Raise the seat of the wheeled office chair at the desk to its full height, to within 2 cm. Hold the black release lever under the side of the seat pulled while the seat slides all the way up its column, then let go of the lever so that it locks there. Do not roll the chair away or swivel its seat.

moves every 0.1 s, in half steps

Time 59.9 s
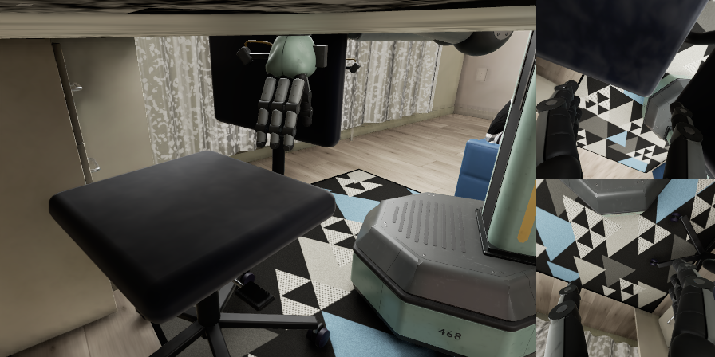C523 R541547499500600500456500410126t500425645i523574647m500574647r477574647e629495511 L510534391500600500543500590126t500576645i523426647m500426647r477426647e596496413

R502502500 L502500500
L501508492495504507500
L496518476487512518500
L495522466482516527500
L494522462480518529500
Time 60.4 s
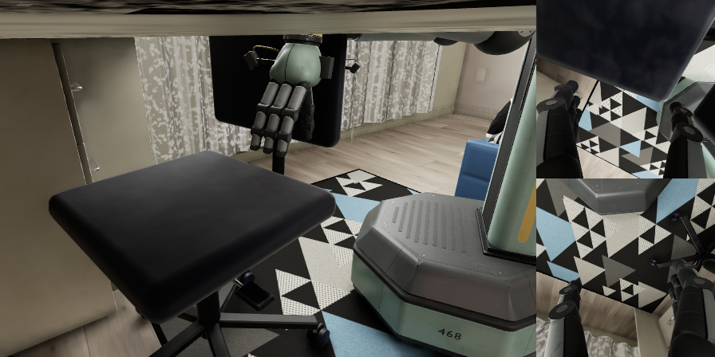C523 R541547499500600501456501410126t500425645i523574647m500574647r477574647e629495511 L509538386485599491550515585126t500576645i523426647m500426647r477426647e603496410

L497522464480518529500
L496522462480518531500
L498518462482520531500
L500518460484520529500
L501516464484520529500
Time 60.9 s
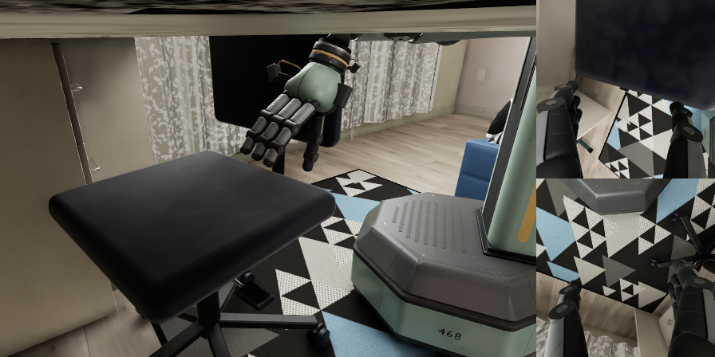C523 R541547499500600501456501410126t500425645i523574647m500574647r477574647e629495511 L507543375457588480556543571126t500576645i523426647m500426647r477426647e621491397

L503516463482520529500
L507516463482520531500
L507516465484520531500
L507516469484520529500
L508516473482518529500
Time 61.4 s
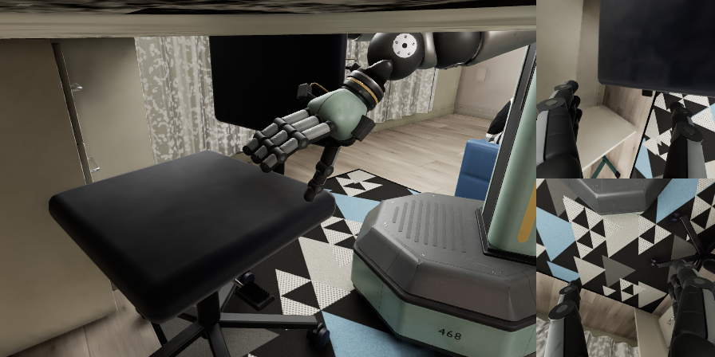C523 R541547499500600501456501410126t500425645i523574647m500574647r477574647e629495511 L508547366432570478553567552126t500576645i523426647m500426647r477426647e634483387

L510518472482518529500
L510518472482520531500
L508518474482520531500
L509520478482518529500
L509522480484518529500
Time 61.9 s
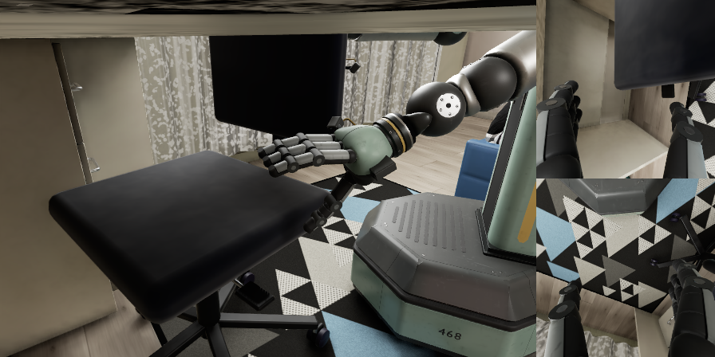C523 R541547499500600501456501410126t500425645i523574647m500574647r477574647e629495511 L510552359412545482538587531126t500576645i523426647m500426647r477426647e637480384

L511522480484520529500
L511520482482520529500
L513520482482518531500
L514520484484518531500
L514520486484518529500
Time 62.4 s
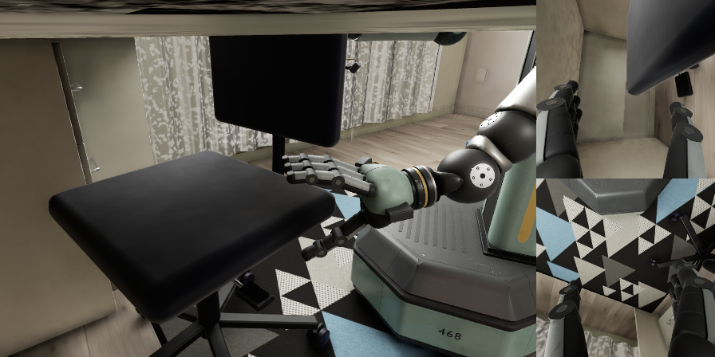C523 R541547499500600501456501410126t500425645i523574647m500574647r477574647e629495511 L513557354402517494516598511126t500576645i523426647m500426647r477426647e631482380

L514518486484518527500
L516516487484518527500
L513510492489514520500
hold
L502500498498502502500
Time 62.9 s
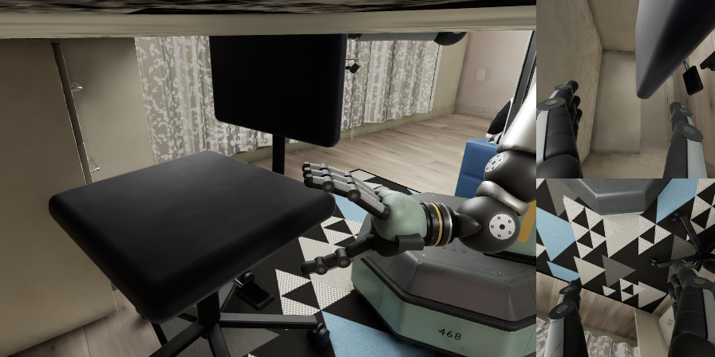C523 R541547499500600501456501410126t500425645i523574647m500574647r477574647e629495511 L516559352400500505500600500126t500576645i523426647m500426647r477426647e618486376

L502500500
hold
R500506502 L502506500
R500516502e500516498 L502518500e506512499
R500532500e499534496 L500532500e508530499
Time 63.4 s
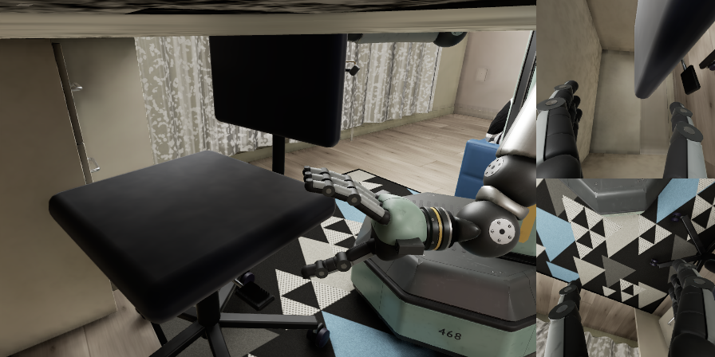C523 R541550499500600501456501410126t500425645i523574647m500574647r477574647e629496511 L516561352400500505500600500126t500576645i523426647m500426647r477426647e618487376

R502544500e500542498 L500544500e506540499
R502554500e500542500 L502554500e496544501
R500552500e500540500 L502552502e496542501
R500546502e500542500 L500546502e502540500
R500540502e502542498 L500540500e508538497
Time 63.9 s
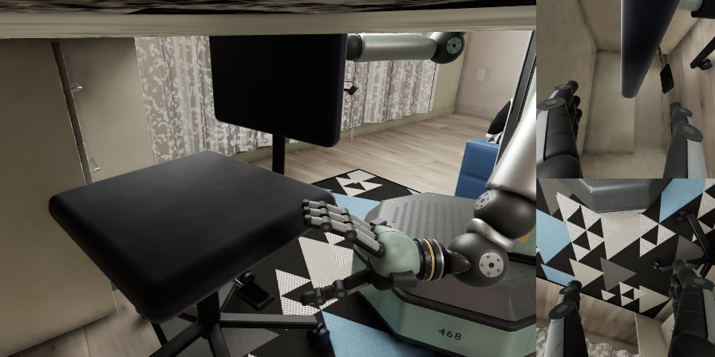C523 R541563499500600501456501410126t500425645i523574647m500574647r477574647e629508511 L516574352400500505500600500126t500576645i523426647m500426647r477426647e616499377

R502540500e501540496 L500540500e508536497
R502542500e499540496 L502542500e508538499
R500540500e499540496 L500540500e508538499
R500540500e500542498 L500540500e508538499
R500534500e501542496 L502536500e516536498
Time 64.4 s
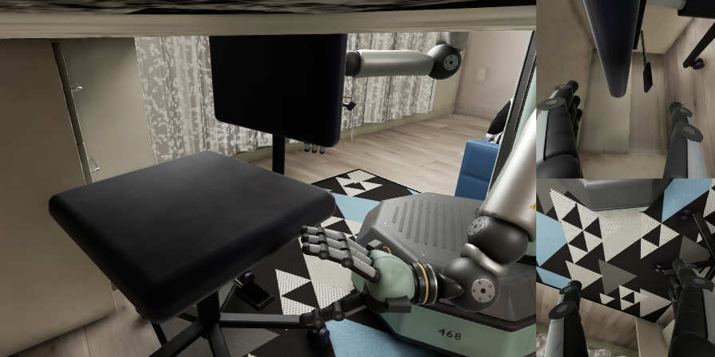C523 R541573499500600501456501410126t500425645i523574647m500574647r477574647e629519511 L516585352400500505500600500126t500576645i523426647m500426647r477426647e616510376

R502522502e501534492 L502522500e522526497
R502508500 Le516508496
hold
hold
hold
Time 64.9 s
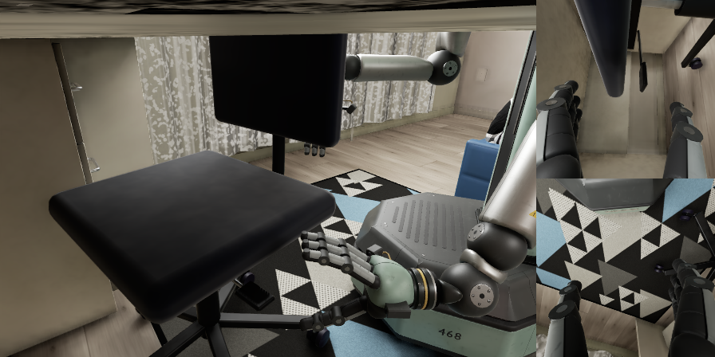C523 R541575499500600501456501410126t500425645i523574647m500574647r477574647e629523511 L516587352400500505500600500126t500576645i523426647m500426647r477426647e618514376

hold
L465496509
L430492519
L421494516
L434498508
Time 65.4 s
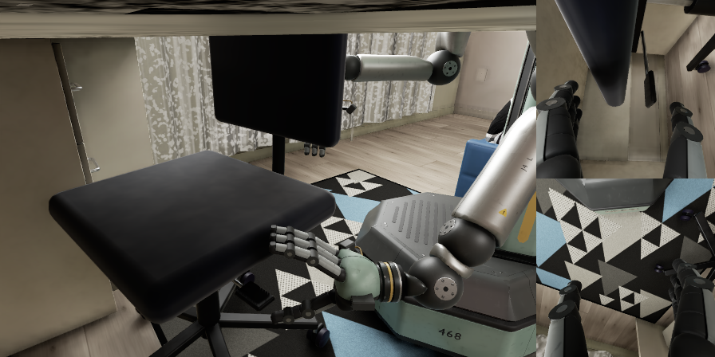C523 R541575499500600501456501410126t500425645i523574647m500574647r477574647e629523511 L503585354400500505500600500126t500576645i523426647m500426647r477426647e612515376

L450496503
L468490501
L484478500
L494466501
L500452500
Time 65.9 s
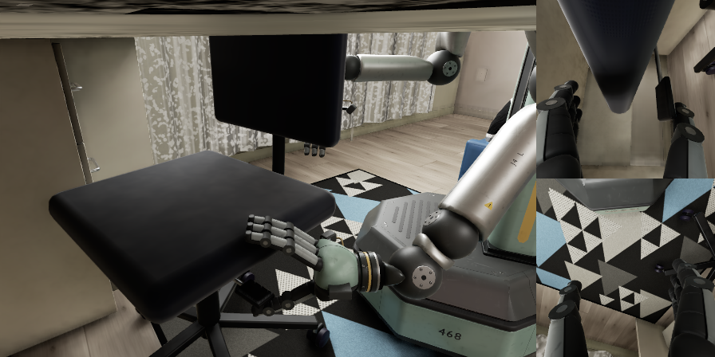C523 R541575499500600501456501410126t500425645i523574647m500574647r477574647e629523511 L496580355400501505501600500126t500579643i523426647m500426647r477426647e611515375

L498438500
L500432500t500496502
L500434500t500494503
L500438500t500492504
L500440502t500491504
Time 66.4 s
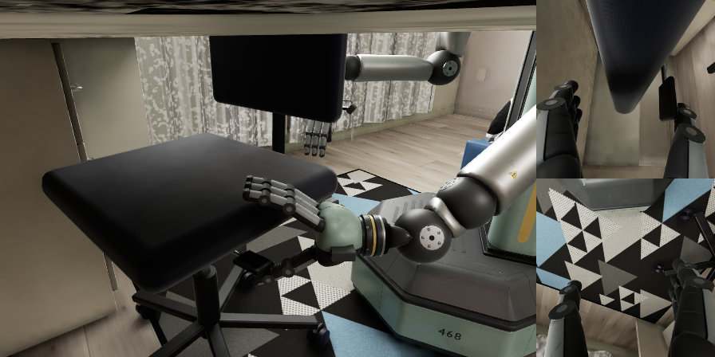C523 R541575499500600501456501410126t500425645i523574647m500574647r477574647e629523511 L496563355400500505500600500126t500580643i523426647m500426647r477426647e623510372

L500446502t500490504
L500452502t500490504
L500462502t500491504
L498470502t500492504
L500484500t500492504
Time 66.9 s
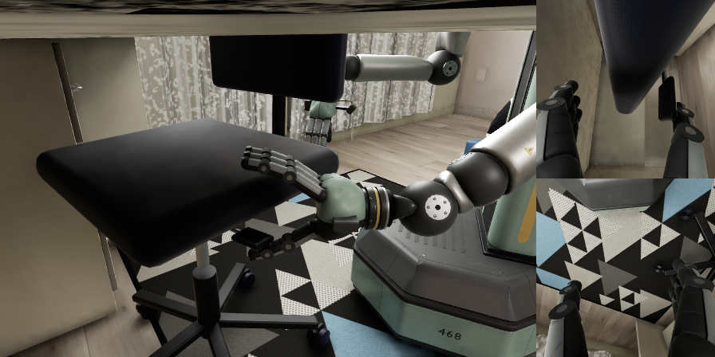C523 R541575499500600501456501410126t500425645i523574647m500574647r477574647e629523511 L496554355400500505500600500126t500577644i523426647m500426647r477426647e629506370

L500492500
Lt500491504
hold
L498498500t500490504
L500516500
L504532501
L512538500
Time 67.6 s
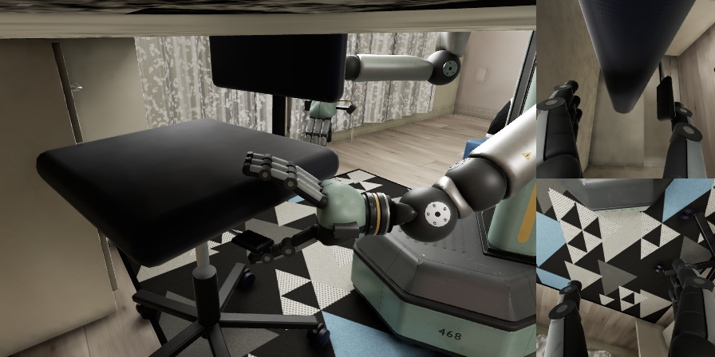C523 R541575499500600501456501410126t500425645i523574647m500574647r477574647e629523511 L497557355400500505500600500126t500575645i523426647m500426647r477426647e627507370

L522536501
L544528499
L564516498t500497501
L578510494t500505498
L578504494t500507497
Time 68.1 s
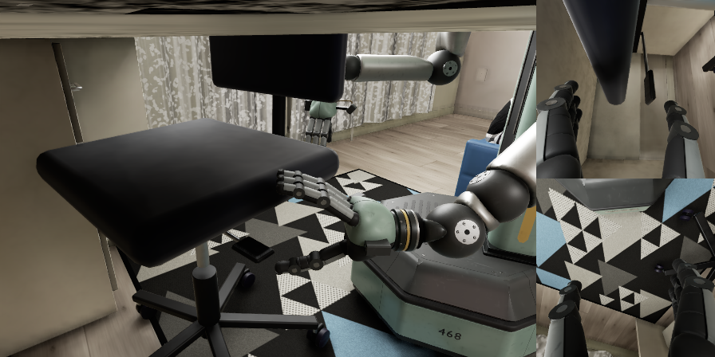C523 R541575499500600501456501410126t500425645i523574647m500574647r477574647e629523511 L509562354400500505500600500125t500569648i523426647m500426647r477426647e633505373

L566504496
L544502499
L524502500t500502499
hold
hold
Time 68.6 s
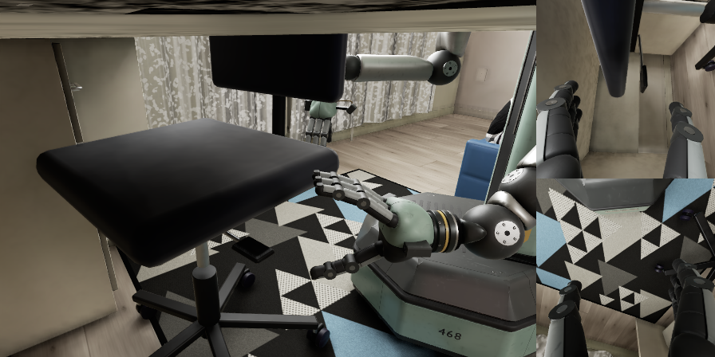C523 R541575499500600501456501410126t500425645i523574647m500574647r477574647e629523511 L520563354400500505500600500126t500575645i523426647m500426647r477426647e640502374

hold
hold
hold
hold
hold
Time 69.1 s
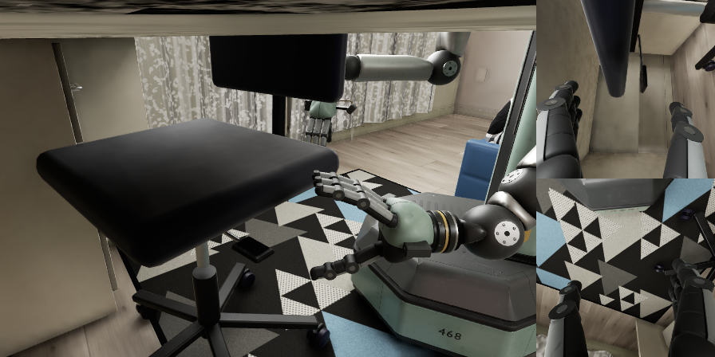C523 R541575499500600501456501410126t500425645i523574647m500574647r477574647e629523511 L520563354400500505500600500126t500575645i523426647m500426647r477426647e639502374

hold
hold
hold
hold
hold
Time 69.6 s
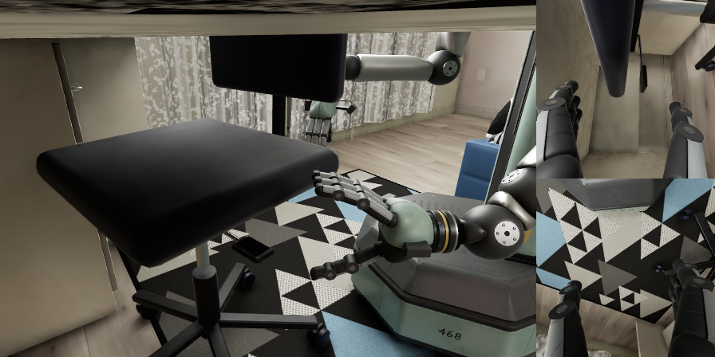C523 R541575499500600501456501410126t500425645i523574647m500574647r477574647e629523511 L520563354400500505500600500126t500575645i523426647m500426647r477426647e639502374

done
